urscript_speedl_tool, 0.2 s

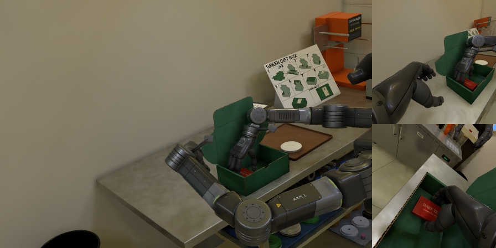R 108 870 1533, 3 100 -4, -80 0 -59, 66, tips 15 6 124, 21 87 125, 4 87 125, -13 88 122, -27 89 109. L -45 722 1383, 40 81 43, 27 35 -90, 60, tips 15 -9 125, 21 -84 126, 4 -85 125, -12 -85 122, -27 -87 109. Base. Camera 914, -6 38 92, 99 14 0

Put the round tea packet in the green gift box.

speedl(in_tool([0.010, -0.001, -0.164, 0.00, 0.00, 0.00]), a=5) # right
rq_move(78) # right
set_thumb([0.000, 0.000, 0.000]) # right
set_index([0.000, 0.000, 0.000]) # right
set_middle([0.000, 0.000, 0.000]) # right
set_ring([0.000, 0.000, 0.000]) # right
set_little([0.000, 0.000, 0.000]) # right
speedl(in_tool([0.000, 0.000, 0.000, 0.00, 0.00, 0.00]), a=5) # left
rq_move(96) # left
set_thumb([0.000, 0.000, 0.000]) # left
set_index([0.000, 0.000, 0.000]) # left
set_middle([0.000, 0.000, 0.000]) # left
set_ring([0.000, 0.000, 0.000]) # left
set_little([0.000, 0.000, 0.000]) # left
set_base([0.000, 0.000, 0.00])
